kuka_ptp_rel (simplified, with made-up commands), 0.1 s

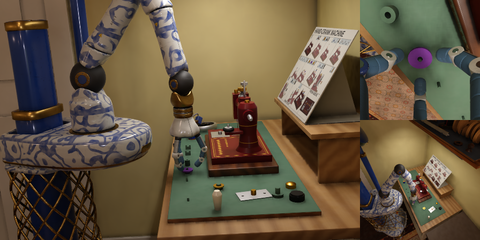R joints -17 29 -11 137 22 16 23, 360 46 46, 0 0 -100, 79 -61 0, 48, tips 0 -32 146, 28 16 146, -27 16 147. Torso joints 519. Base. Camera 888 -1104 482, -41 88 -23, 91 41 -7

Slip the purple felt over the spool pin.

PTP_REL {A1 0.64, A2 0.99, A3 0.89, A4 -0.05, A5 0.35, A6 -1.05, A7 -0.23}
GRIP(47.8)
